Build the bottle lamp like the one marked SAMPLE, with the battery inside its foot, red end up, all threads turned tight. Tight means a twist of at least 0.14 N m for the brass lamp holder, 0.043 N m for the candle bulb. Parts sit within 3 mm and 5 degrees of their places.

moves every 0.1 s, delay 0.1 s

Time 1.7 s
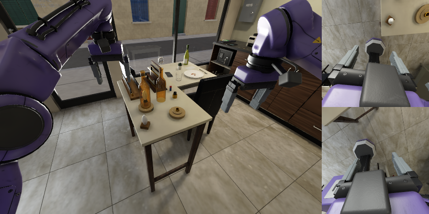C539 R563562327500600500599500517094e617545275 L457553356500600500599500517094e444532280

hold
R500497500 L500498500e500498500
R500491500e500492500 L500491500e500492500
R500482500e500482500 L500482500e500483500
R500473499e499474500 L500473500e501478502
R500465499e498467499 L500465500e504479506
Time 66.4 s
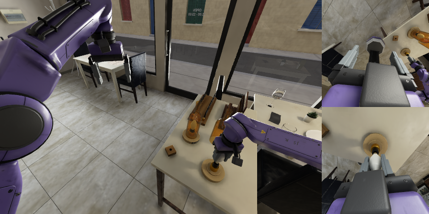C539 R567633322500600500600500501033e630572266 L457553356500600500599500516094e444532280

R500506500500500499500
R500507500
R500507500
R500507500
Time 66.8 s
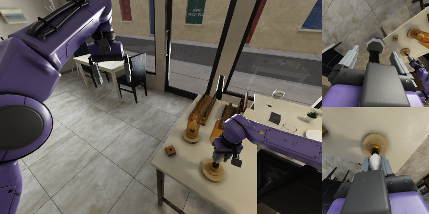C539 R567635322500600500600500500033e629572267 L457553356500600500599500516094e443532280

R500507500
R500507500
hold
R500500500
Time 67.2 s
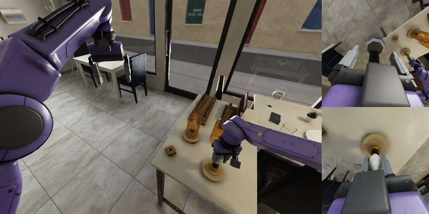C539 R567637322500600500600500501034e629572267 L457553356500600500599500516094e444532280

hold
hold
hold
hold
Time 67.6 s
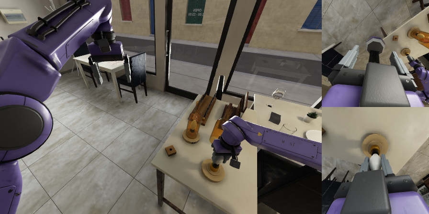C539 R567637322501600500600499501033e629571267 L457553356500600500599500516094e444532280

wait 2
R500500500500514501500
R500501500500535501500
R500501500500555501500
R500502500500567501500
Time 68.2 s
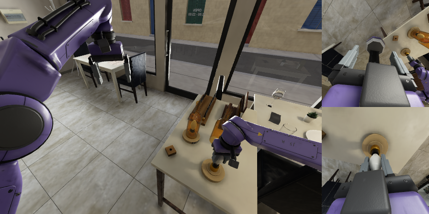C539 R567637322501600500599499490033e629572267 L457553356500600500599500516094e444532280

R500502500500572501500
R500502500500574501500
R500502500501575500500
R501501500501575500500
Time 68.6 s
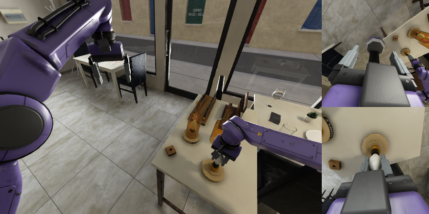C539 R567637322500600500568499427033e630572268 L457553356500600500599500516094e444532280

R501501500501575500500
R501501500501575500500
R501502500501575500500
R501501500501575500500
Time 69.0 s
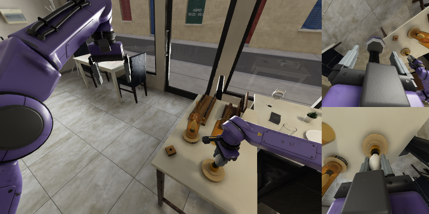C539 R567637322500600499496499400033e630573267 L457553356500600500599500516094e444532280

R501501500501575500500
R501502500501575500500
R501501500500575500500
R501501500500575499500
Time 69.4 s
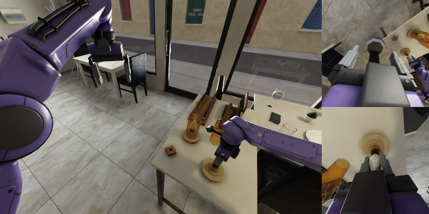C539 R567637322500600500427500432033e630574267 L457553356500600500599500516094e444532280

R501502500500575499500
R501501500500574499500
R501501500500574499500
R501501500500574499500
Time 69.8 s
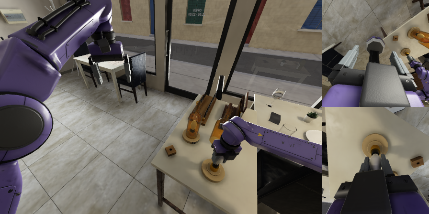C539 R567637322500600500400500504033e630574267 L457553356500600500599500516094e444532280

R501502500500575500500
R501502500500575500500
R501501500500575500500
R501501500499575500500
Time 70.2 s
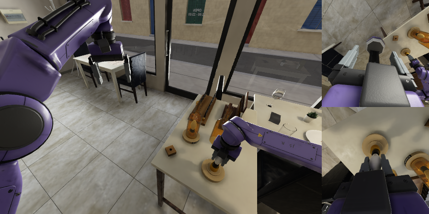C539 R567637323500600500432499573033e630575267 L457553356500600500599500516094e444532280

R501501500499575500500
R500502500499575500500
R500501500500575500500
R500501500500575500500
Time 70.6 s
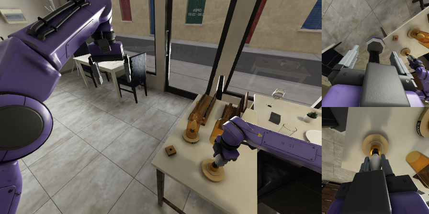C539 R567638323500600500504500600033e630575267 L457553356500600500599500516094e444532280

R501501500500561500500
R501501500500540500500
hold
hold
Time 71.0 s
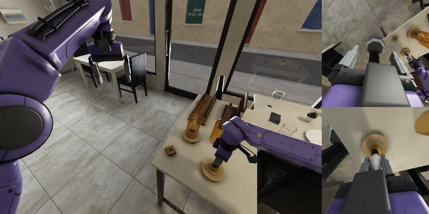C539 R567638322500600500566500575033e630575267 L457553356500600500599500516094e444532280

hold
hold
R500501500500496500510
R500501500500478500500
